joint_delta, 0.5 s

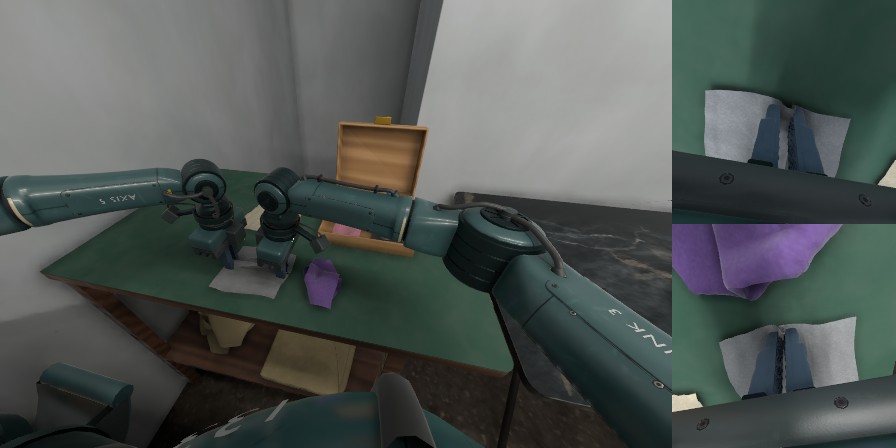R joints 85 -17 -88 65 85 -83 -8, 400 205 14, 0 14 -99, -100 -1 0, 5. L joints 102 69 -108 115 -92 85 135, 399 329 14, 0 7 -100, 100 0 0, 9. Torso joints 267. Base. Head 13 39. Camera 112 18 406, 76 17 -63, 22 -98 0

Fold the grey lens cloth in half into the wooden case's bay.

R497500498500498502500497 L497502499500499497498494 B500500500 E501500
